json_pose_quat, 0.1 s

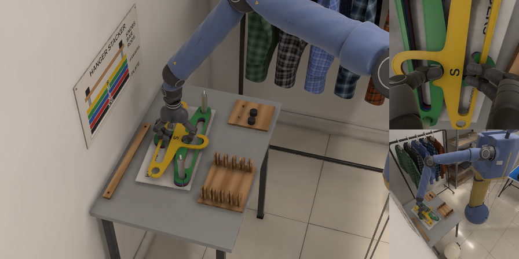R 226 -1026 814, 0 1 -100, 58 -81 -1, 48, tips 0 -36 159, 15 34 161, -15 35 161. Base. Camera 1211 302 2504, -45 -55 -71, -75 66 -3
{"arm": {"position": [0.226, -1.026, 0.814], "rotation": [0.003, -0.952, -0.306, 0.001], "gripper": 0.048, "thumb": [0.000, -0.036, 0.159], "index": [0.015, 0.034, 0.161], "middle": [-0.015, 0.035, 0.161]}, "base": [0.000, 0.000, 0.000]}

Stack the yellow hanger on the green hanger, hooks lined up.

{"arm": {"position": [0.226, -1.026, 0.813], "gripper": 0.040, "thumb": [0.000, -0.032, 0.158], "index": [0.015, 0.030, 0.160], "middle": [-0.015, 0.030, 0.160]}}
